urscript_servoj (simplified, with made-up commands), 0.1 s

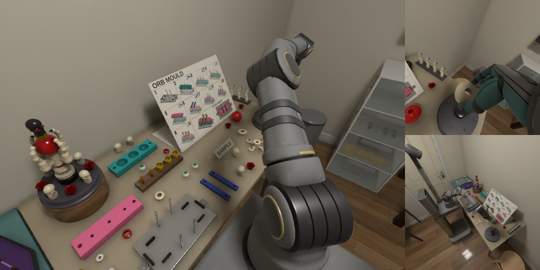R joints 39 58 -56 59 70 46 -5, 364 -573 1034, 37 4 -93, 11 -99 0, 29, tips 13 10 104, 12 65 105, 5 38 53. Torso joints 579. Base. Camera 70 235 1400, 50 -59 -64, -76 -65 0
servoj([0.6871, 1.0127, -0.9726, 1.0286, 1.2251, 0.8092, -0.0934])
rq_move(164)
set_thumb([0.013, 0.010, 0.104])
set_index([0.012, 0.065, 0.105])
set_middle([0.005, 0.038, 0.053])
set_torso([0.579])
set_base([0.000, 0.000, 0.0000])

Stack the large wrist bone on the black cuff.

servoj([0.8578, 1.1362, -0.9585, 0.7710, 1.2250, 0.8543, -0.0011])
rq_move(213)
set_thumb([0.014, 0.027, 0.102])
set_index([0.014, 0.048, 0.102])
set_base([0.000, 0.000, -0.0001])
